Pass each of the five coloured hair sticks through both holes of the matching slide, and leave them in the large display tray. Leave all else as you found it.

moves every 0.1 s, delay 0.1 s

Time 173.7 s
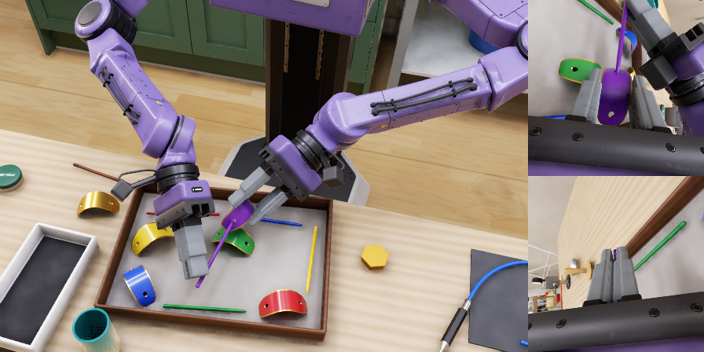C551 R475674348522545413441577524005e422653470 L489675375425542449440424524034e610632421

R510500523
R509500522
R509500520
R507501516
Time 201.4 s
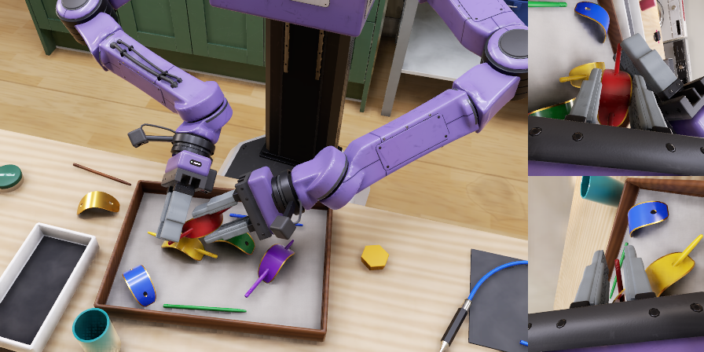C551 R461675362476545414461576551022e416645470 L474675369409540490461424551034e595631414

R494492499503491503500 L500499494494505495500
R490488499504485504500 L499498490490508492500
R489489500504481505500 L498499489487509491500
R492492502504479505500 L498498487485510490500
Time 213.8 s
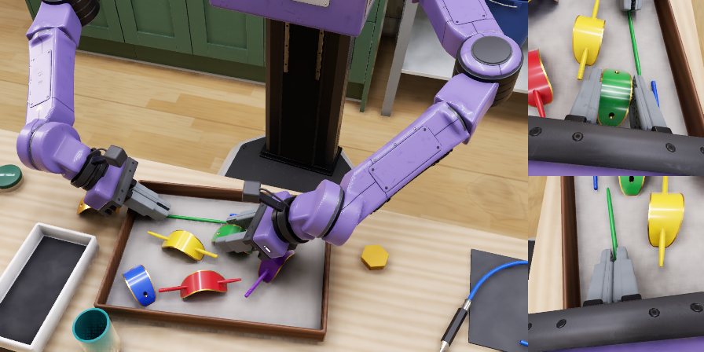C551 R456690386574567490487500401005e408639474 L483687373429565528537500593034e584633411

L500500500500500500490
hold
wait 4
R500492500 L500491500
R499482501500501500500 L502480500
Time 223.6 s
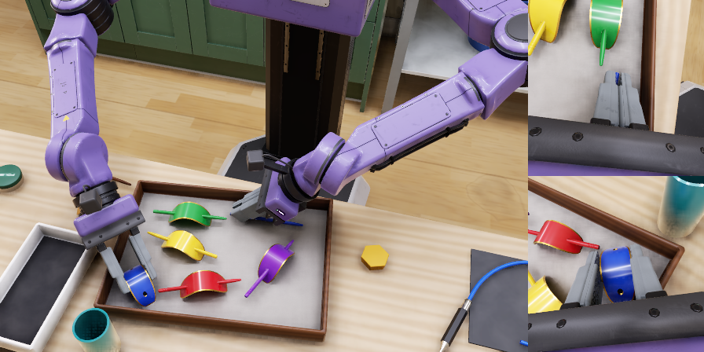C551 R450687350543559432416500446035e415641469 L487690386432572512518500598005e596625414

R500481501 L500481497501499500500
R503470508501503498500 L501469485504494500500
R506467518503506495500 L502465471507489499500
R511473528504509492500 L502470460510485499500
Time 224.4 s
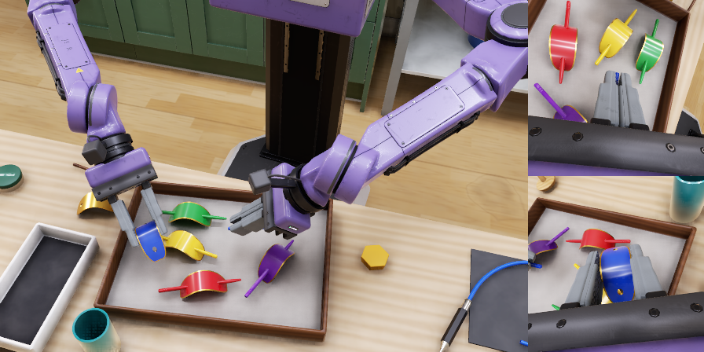C551 R456673363539558429409515462035e402631478 L488675367431572507493483598005e593620413

R519494527504514488500 L499492461511481503500
R519496524504514487500 L498494464511481503500
R518496520503514487500 L497495466511481503500
R519497517503514487500 L496495469511481504500
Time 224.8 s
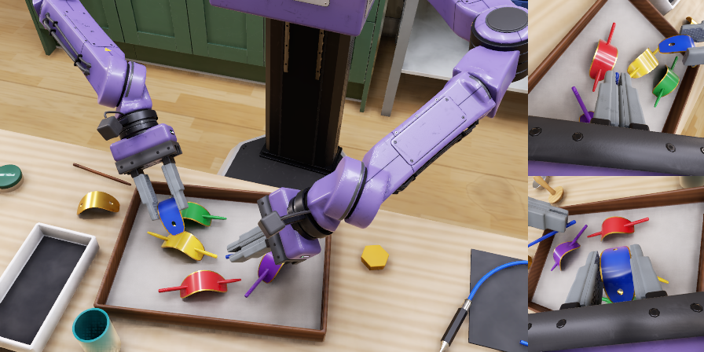C551 R463671373535556425407531480035e398631484 L487673353427569501471468590005e587621411

R519498514502514487500 L495496472510481505500
R520499510501514487500 L495497474510481506500
R520500507500514487500 L494499477510481506500
R520501504500514488500 L493499479509481507500
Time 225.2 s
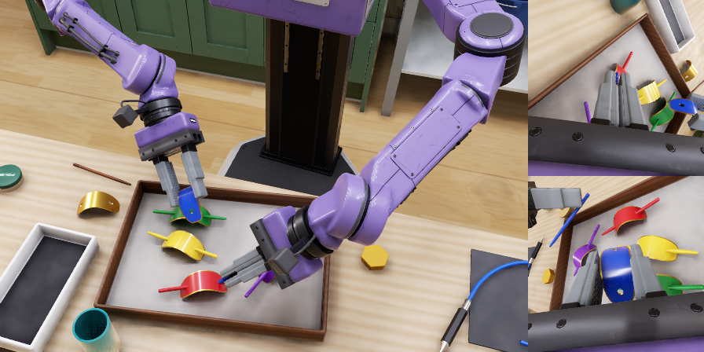C551 R470670378530552420412546497035e398637485 L486671343424565492453454576005e581622410

R520502501499514488500 L492500482508481508500
R521502498499514487500 L492501485508481508500
R521504495498514487500 L491502487508481509500
R521505492497514487500 L490503490508481509500
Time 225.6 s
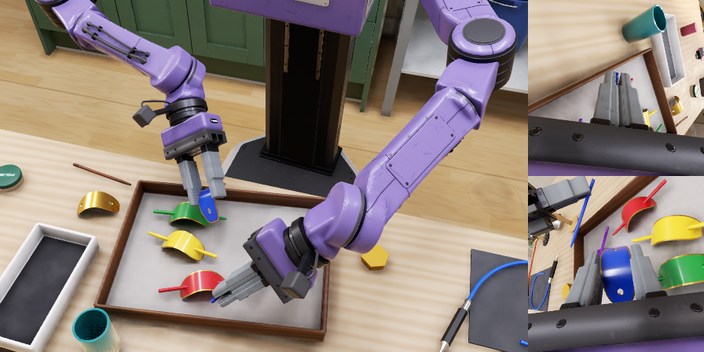C551 R479671378523547415423562513035e404647481 L482671335421558479441440554005e579625410

R521506489497514488500 L489505492507481509500
R521506488497513489500 L488506495506481510500
R519506487497511490500 L488506497506482510500
R514506489497509493500 L490505499505485509500
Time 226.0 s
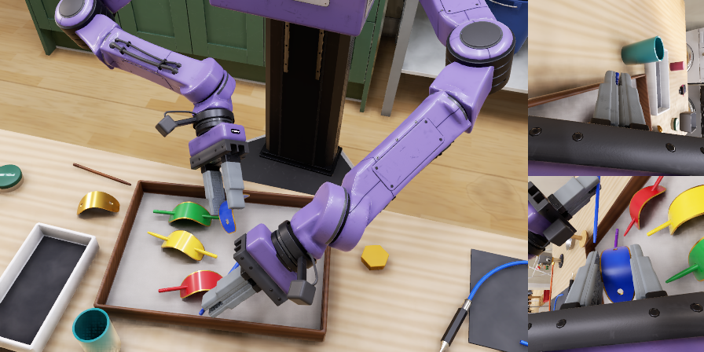C551 R485673374515541410434572522035e411653478 L478673333421552467439430536005e579625410

R510504491497506495500 L492504500503488507500
R505502495 L494503501501493504500
R502501498499501499500 L497501501
hold
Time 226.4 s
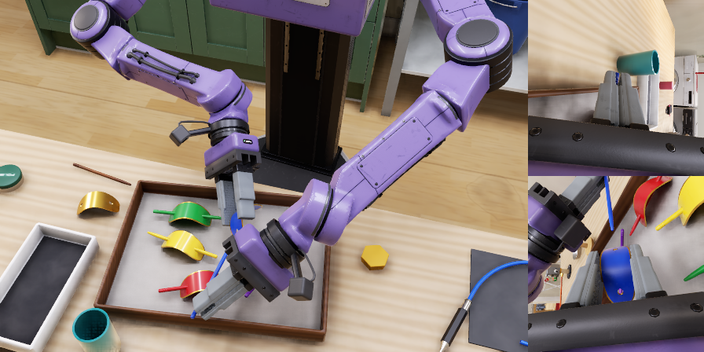C551 R489675371511538408440576524035e418657475 L476675333422547458441424525005e578624410

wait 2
L503500504
L505500509
L506499512
L506499513
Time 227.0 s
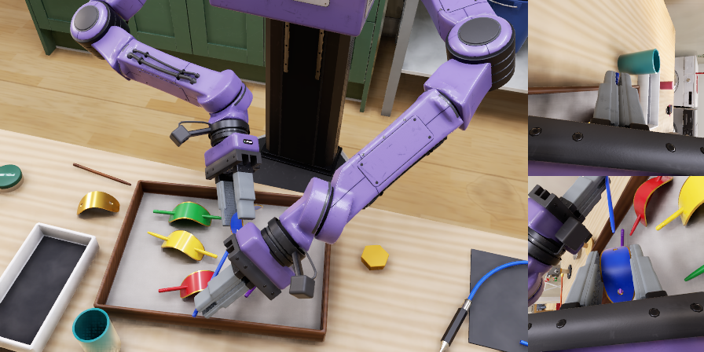C551 R489675370511538408440576524035e418658475 L477675335422547458440424525005e581622410

L505500513
L505500514
L506500515
L507500518
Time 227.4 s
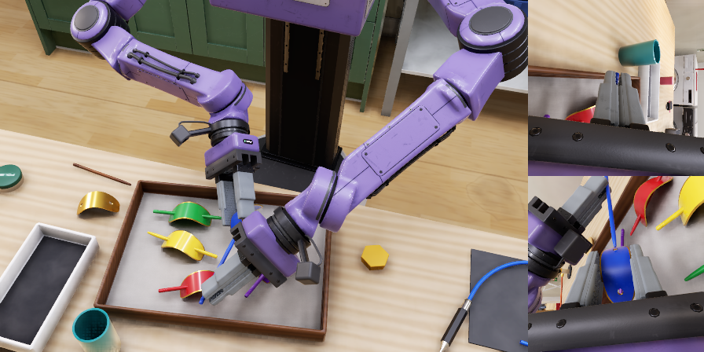C551 R489675371511538408440576524035e418658475 L479675340422547457440424525005e584617411

L508500522
L509500523
L509500522
L508500520
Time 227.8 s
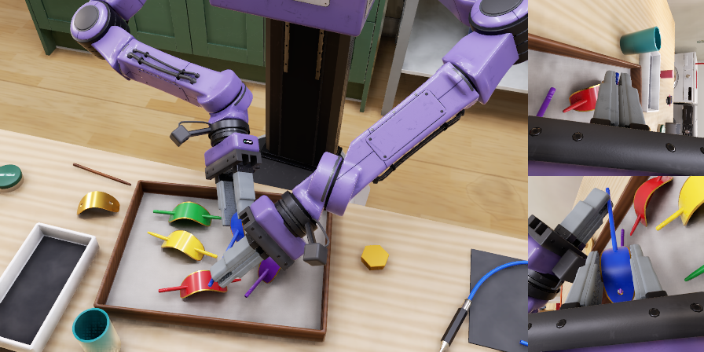C551 R489675371511538408440576524035e418658475 L481675346422546457441424525005e586611412

L506500517
L505500515
L504500513
L504500511
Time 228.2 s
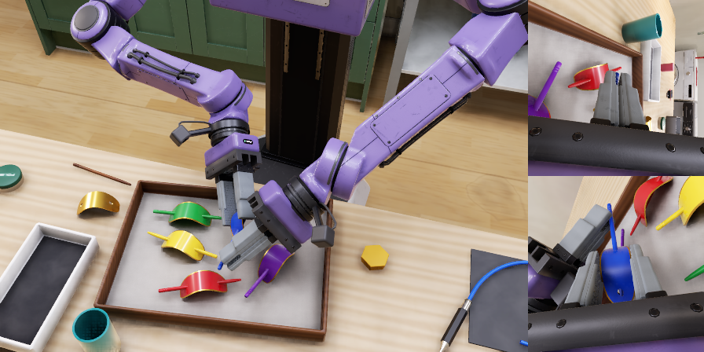C551 R489675371511538408440576524035e418658475 L484675354422547458440424525005e588604414

L504500508
L503501507
hold
hold
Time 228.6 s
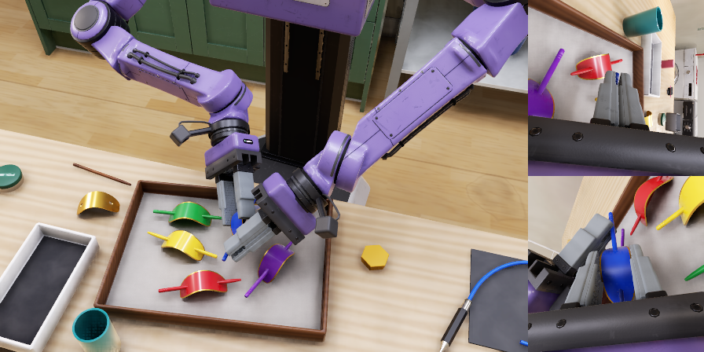C551 R489675371511538408440576524035e418658475 L486675357422547458440424525005e589602415

hold
R500500500500501500500 L500500500500500500517
hold
hold
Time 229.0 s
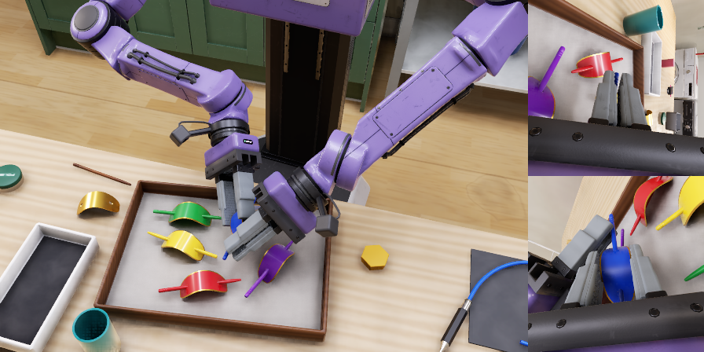C551 R489675371511538408440576524035e418658475 L486675357422547458440424525021e589602415

hold
R500500501500499501500 L500498500
R500500500502496505500 L500492498
R500500499504493510500 L501485496
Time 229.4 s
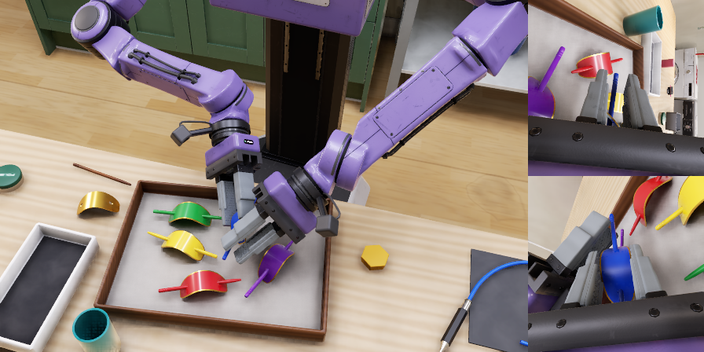C551 R489675371511538408440576524035e418658475 L486675357422547458440424525022e589602415

R501500499505491514500 L504481496
R502501499506490516500 L507481500
R502501499505489517500 L510485505
R502501499505489518500 L511488508
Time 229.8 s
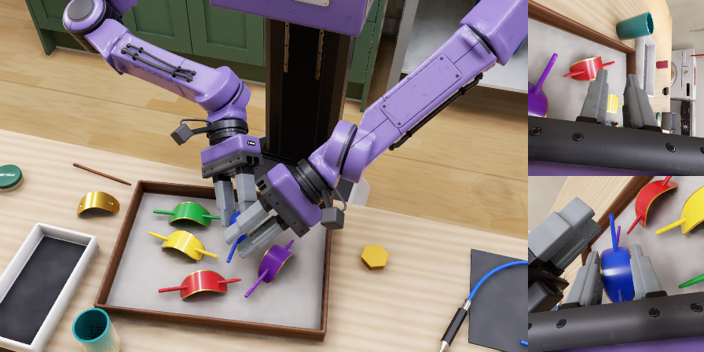C551 R489675370514546412425562521035e417652472 L487668356422547458441424525022e591599416

R501501499504489518500 L512492510
R501501498503489518500 L512493511
R501501498503489518500 L512494511
R501500499502489519500 L512494511
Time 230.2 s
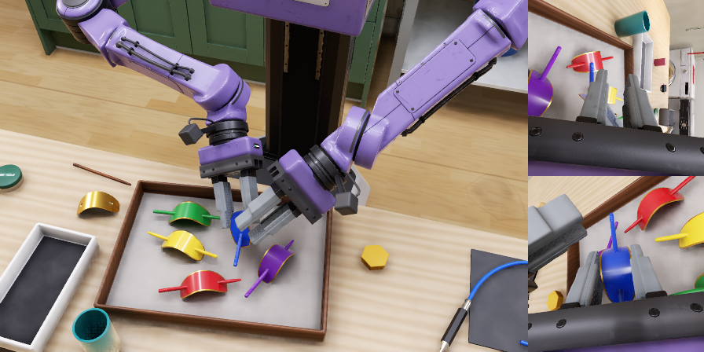C551 R490676369514553417410542511035e417644469 L492665360422547458441424525022e595595419

R501500499501489519500 L512494511
R501503499501489519500 L512495511
R501509499500489518500 L512495511
R501517498499490518500 L512496511e513496509
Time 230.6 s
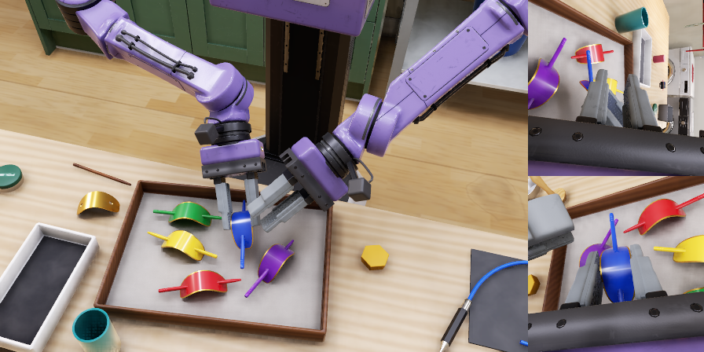C551 R490677369512558420401516497035e418635465 L497663364422547458441424525022e601592423

R501522499499491515500 L512497511e513497509
R502523499499493512500 L511498511e512497509
R500518500500496507500 L511499510e512497509
R501513500500498503500 L510498509e510498508
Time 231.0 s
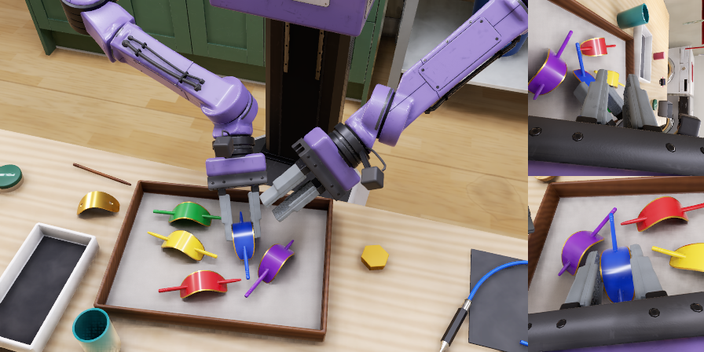C551 R490685368510559420401500488035e420635464 L501662368422547458441424525022e604591426

R500506500 L508499507e508499506
R500503500500500500513 L505499505e505499504
Le503500502
L501500501
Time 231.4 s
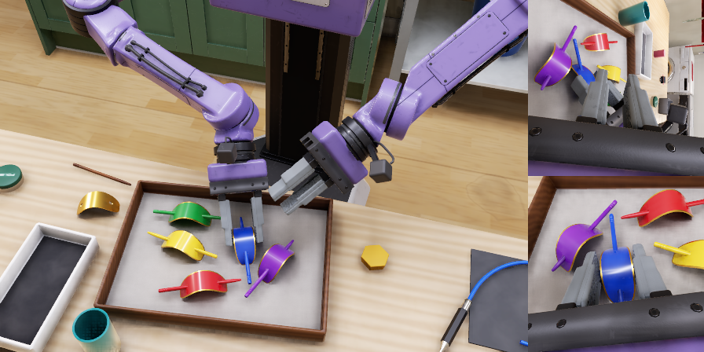C551 R491687368510560420401499487048e421637464 L504661370422547458441424525022e607590428

hold
hold
hold
R500492501 L505498504500500500540
R499482502 L511497508500500500540
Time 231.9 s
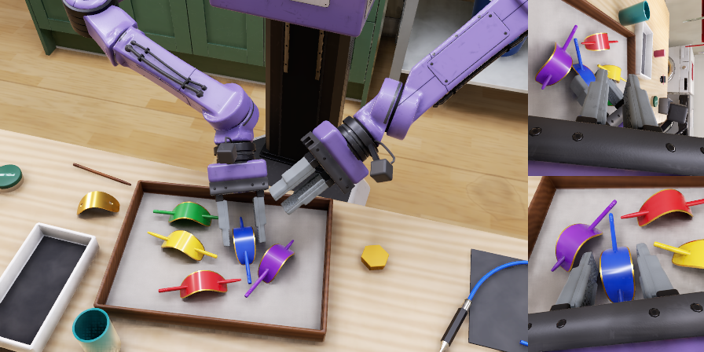C551 R491687368510560420401499487048e421637464 L504662370422547458441424525022e608590428

R496469508 L519495514500500500534
R492461517 L523496517
R485459527e474479514 L526497520
R481461534500500500523 L526500520
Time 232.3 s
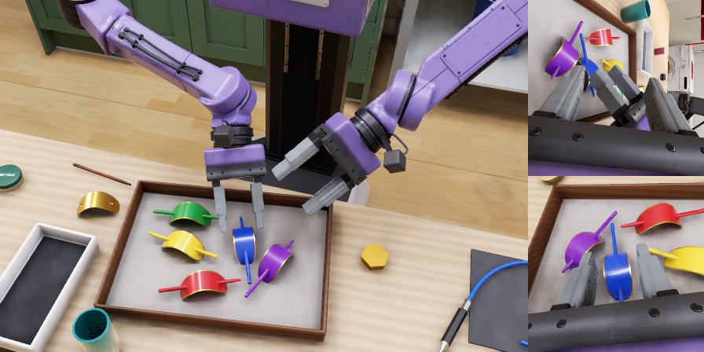C551 R489678371510559420401499487048e418631465 L510660374422547458441424525070e614590434

R480467536 L524502519
R482473533 L521504516
R486482526 L516504512
R490489518 L511504509
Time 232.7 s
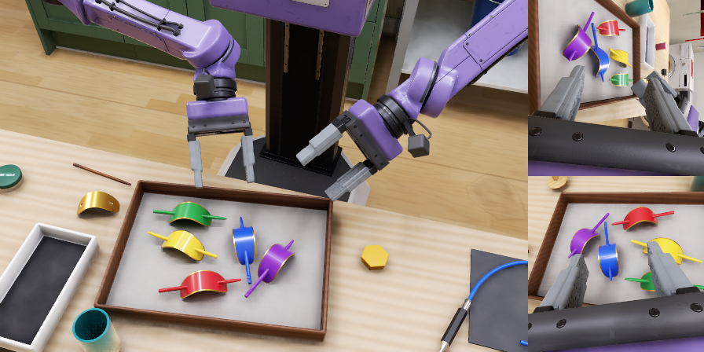C551 R482665384510559420401499487071e407624473 L519660381422546458441424525070e623592442

R495495509 L506502504
hold
L501501500
R500500500
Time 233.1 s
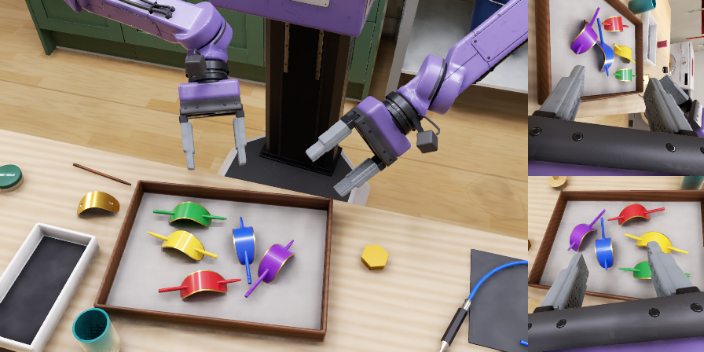C551 R480662388510559420401499487071e403622476 L522661383422547458441424525070e626594445

hold
hold
hold
hold
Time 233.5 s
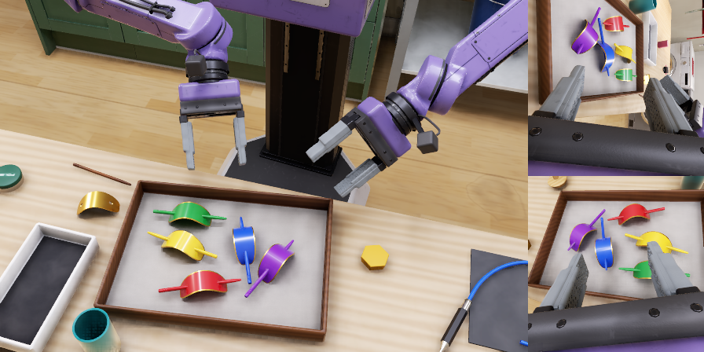C551 R480662388510559420401499487071e403622476 L522662383422547458441424525070e626594445

hold
hold
hold
hold
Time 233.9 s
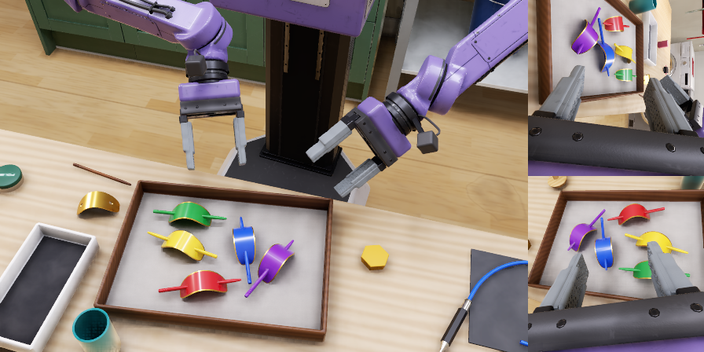C551 R480662388510559420401499487071e403622476 L522662383422547458441424525070e626594445

hold
hold
hold
hold
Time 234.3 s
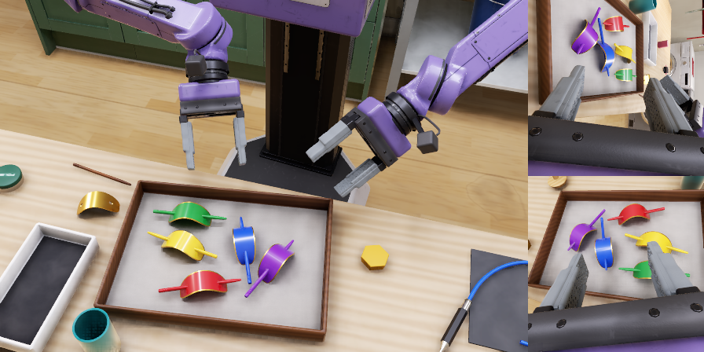C551 R480662388510559420401499487071e403622476 L522662383422547458441424525070e626594445

done
